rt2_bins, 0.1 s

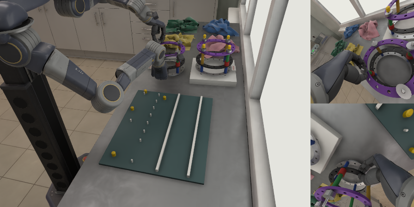R 495 211 52, 12 94 -31, -3 -31 -95, 0, tips 15 39 123, 23 53 125, 6 52 126, -10 43 56, -22 42 51. L 453 358 137, 0 0 -100, -71 -71 0, 18, tips 14 -29 124, 24 -61 126, 6 -62 125, -10 -40 65, -21 -39 58. Base. Camera 548 -823 641, -9 78 -62, 100 8 -4

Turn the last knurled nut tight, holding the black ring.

0 128 128 128 128 128 128 255 128 128 128 128 128 128 128 128 128 128 128 128 128 128 128 128 128 128 129 128 119 251 128 128 128 128 128 128 128 128 128 128 128 127 128 128 127 128 128 128
